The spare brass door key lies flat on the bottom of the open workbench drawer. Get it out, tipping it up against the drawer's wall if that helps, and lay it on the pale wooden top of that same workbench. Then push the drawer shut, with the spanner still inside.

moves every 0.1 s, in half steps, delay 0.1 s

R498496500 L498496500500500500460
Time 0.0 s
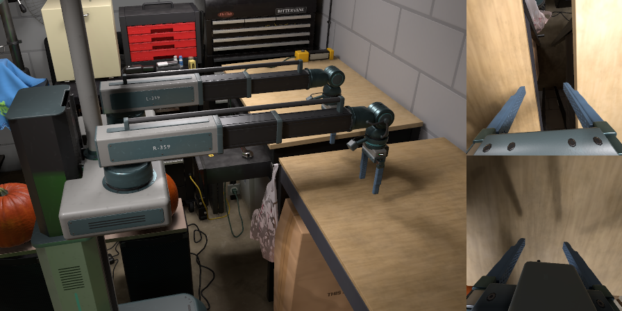C530 R604704557500600500522500402080e579641550 L586704640500600500479500598080e561641633

R492496498 L484496509502504500460
R480496495500500498500 L465496522502510500460
R466496492502500496500 L438496539504518502500
R453494490502500494500 L417494554506526504460
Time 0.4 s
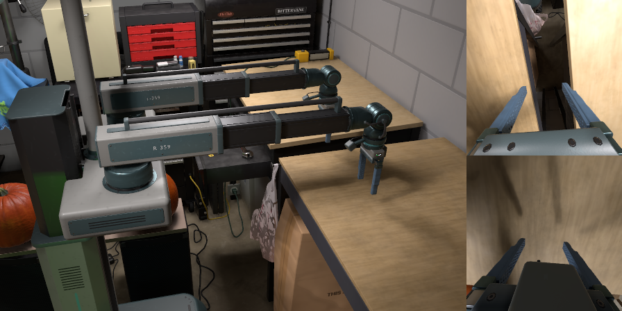C530 R602704556501600500522500402080e577641550 L581704643500600501484499599067e558641635

R447496489502500494500 L407494563506530504466
R445496491 L405494565506530504500
R447496489500500496500 L405494565506530506500
R449496489502500494500 L405496563506530506500
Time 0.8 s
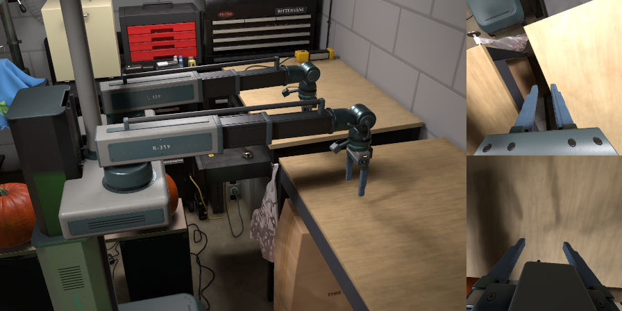C530 R591704554504600501522500402080e565641547 L561704656497600506505494600026e541641643

R447496489502500494500 L405494563506530506500
R447496489502500494500 L405494563508530506500
R447496489 L407494563506530508500
R449496489500500496500 L405494563506530508500
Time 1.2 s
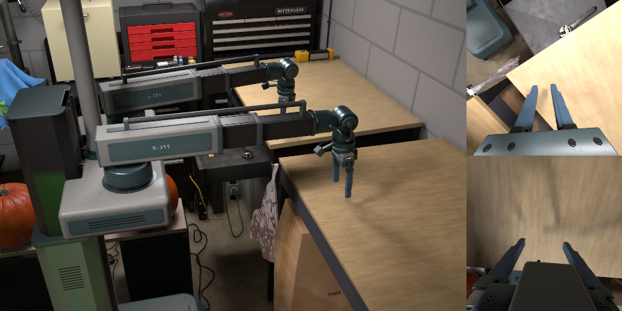C530 R582704552509600502522500402080e551641544 L544704668496599511525491596026e523641651

R449496489502500494500 L405494563506530508500
R447496489502500494500 L405494563506530508500
R447496487502500494500 L405494563506530508500
R449496489 L405494563506530510500
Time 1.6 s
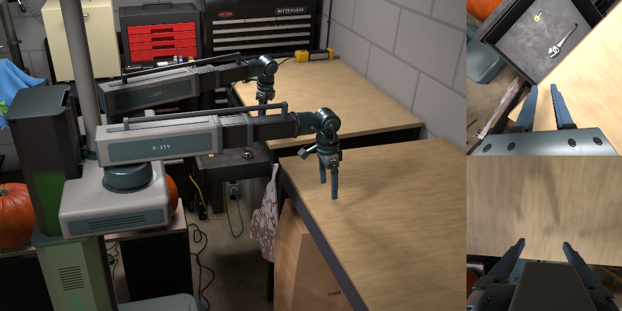C530 R569703549513599503522500402080e538641541 L521703683493598516548489587026e506641658

R447496489500500496500 L405494563504530510500
R447496489502500494500 L407494563504528510500
R447496489502500494500 L405492563506528510500
R447496487502500494500 L405492563506530510500
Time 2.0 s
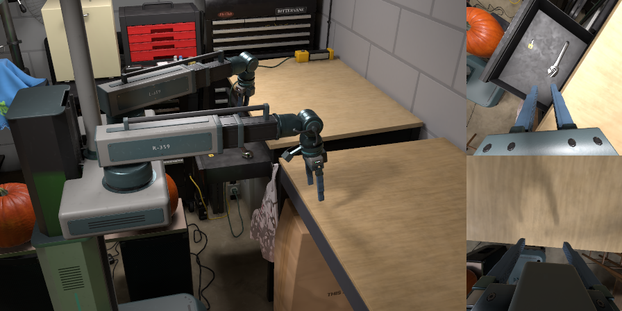C530 R559703547517599504522500402080e525641539 L502702697490597521567491574026e490641666

R449496489 L407492561505530512500
R449496489502500496500 L411492559505528512500
R451496488502500494500 L413492558504526510500
R449496489500500494500 L409492561505526512500
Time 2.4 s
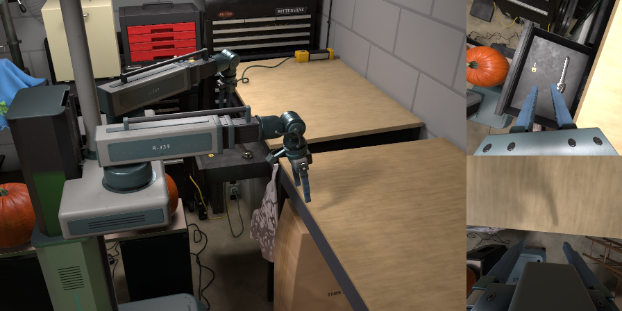C530 R548703544520598505522500402080e512641536 L482701710488596526581494558026e474641673

R453496490500500496500 L415492556505526512500
R462496492502500496500 L430494546502522510500
R474496491 L451494530502514506500
R486498495 L475496515502508504500
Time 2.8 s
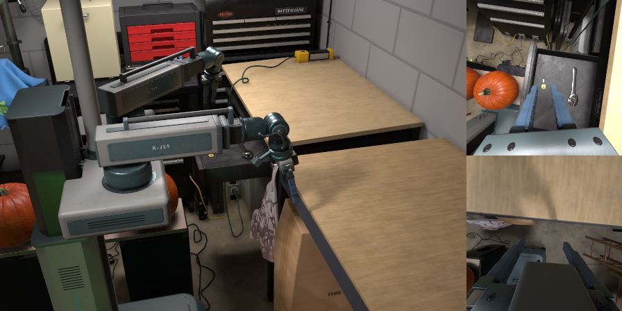C530 R540702543523597505522500402080e501641533 L467701720487595530590499544026e461641680

L492496504
hold
hold
R498498498 L498498498
hold
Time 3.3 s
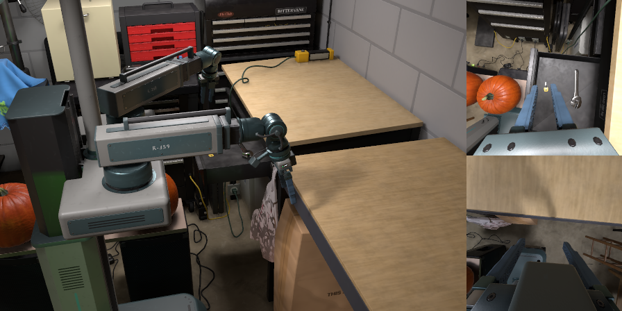C530 R538702542523597506522500402080e499641533 L464700722486594531591500541026e459641681

hold
hold
R498498498
hold
R498498498
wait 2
R498500498
R498506498e498508500 L500506498e500508500
R498516498e498518502 L500514498e500518500
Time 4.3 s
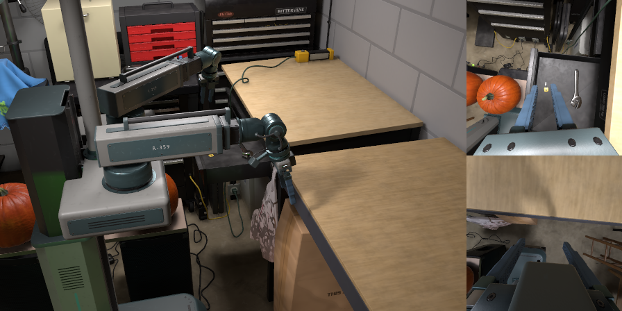C530 R538702542523597506522500402080e499641533 L464700722486594531591500541026e459641681

R500526500e498528502 L498526500e500528500
R500534500e500536502 L498534500e500536500
R500544498e500542502 L498542498e498542502
R498550498e502544502 L500550498e498544504
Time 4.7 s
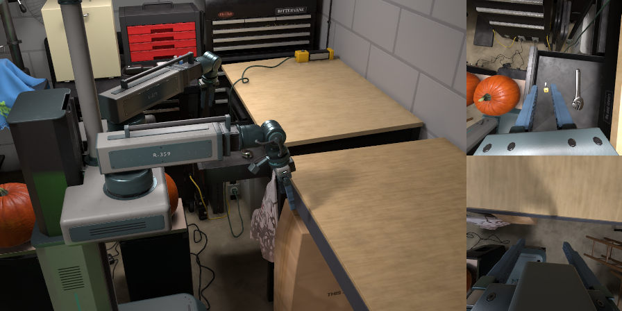C530 R538708542523597505522500402080e499647533 L464706722486594531591500541026e459647681

R498556498e504546502 L500556498e498546506
R498556500e502544502 L498554500e498544506
R500556500e502544502 L498554498e498544502
R500554498e500544502 L498552498e500544502
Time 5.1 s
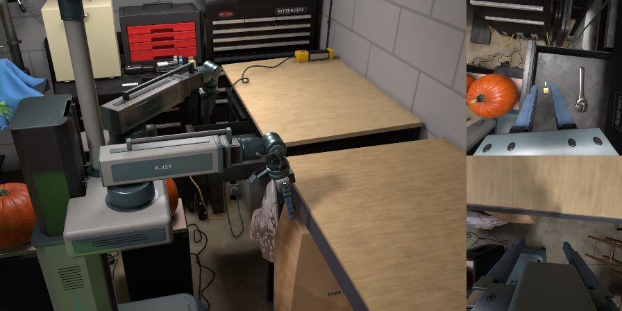C530 R538718542522597505522500402080e499657533 L464716722487595530591500541026e459657682

R498554498e498544500 L500552498e500544500
R498552498e498544500 L500552500e500544500
R498556500e500544502 L500554500e500544502
R500556498e502544502 L498554498e498544502
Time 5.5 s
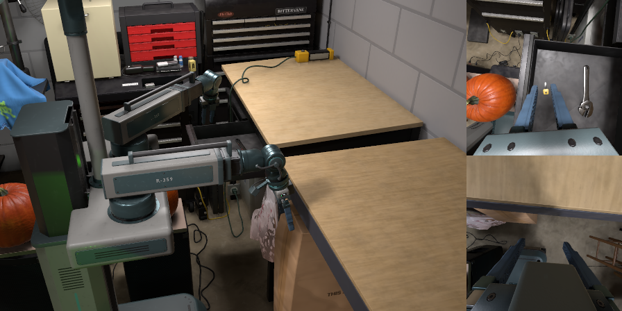C530 R538729542522597505522500402080e499667533 L464727722487595530591500541026e459667682

R500556498e500544502 L498554498e498544500
R498554498e500544500 L498552498e500544500
R498554500e498544502 L500552500e500544500
R500556500e500544502 L500554498e500544502
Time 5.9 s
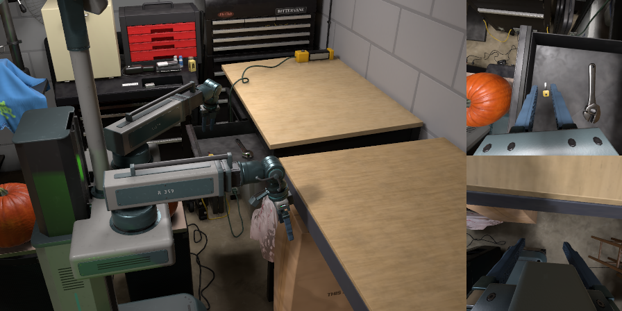C530 R538738542522597505522500402080e499677533 L464736722487595530591500541026e459677682

R500554498e500544502 L500552498e500544500
R498554498e498544500 L498552498e500544500
R498554498e500544500 L498554500e500544502
R500554500e500544502 L498554500e500544502
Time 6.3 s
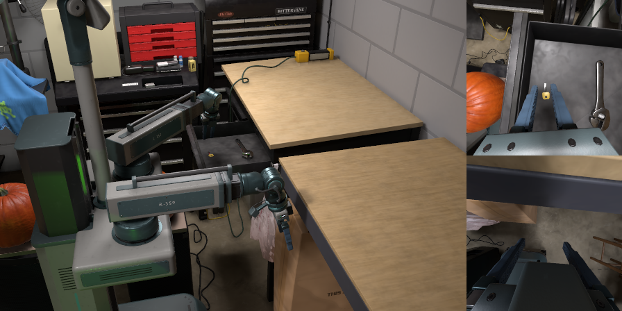C530 R538749542522597505522500402080e499687533 L464747722487595530591500541026e459687682

R500554500e500544502 L500554500e500544502
R498554498e500544502 L500552498e500544500
R498548498e496544500 L500546498e500544496
R500540498e494544500 L498538498e502544494
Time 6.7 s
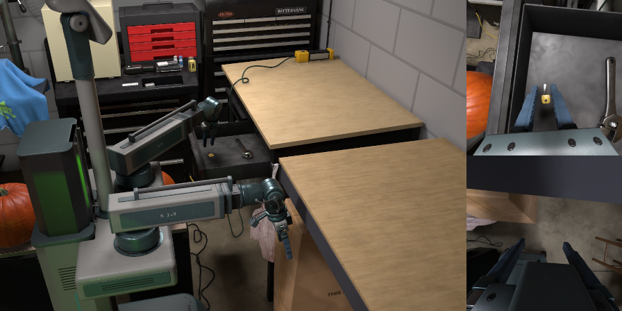C530 R538759542522597505522500402080e499697533 L464757722487595530591500541026e459697682

R500528500e496530500 L498526500e502530496
R500512500e498514500 L500512500e500514500
hold
hold
